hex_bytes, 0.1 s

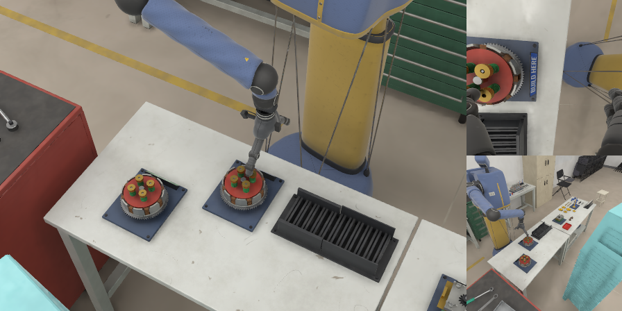R 64 1628 1304, 3 100 6, 50 -6 86, 152, tips 0 -119 157, 15 119 160, -15 119 160. Base. Camera 1749, -2 79 62, 100 3 0

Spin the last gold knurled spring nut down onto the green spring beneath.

7B57F984D800800800000800800800800800800800800800800800800
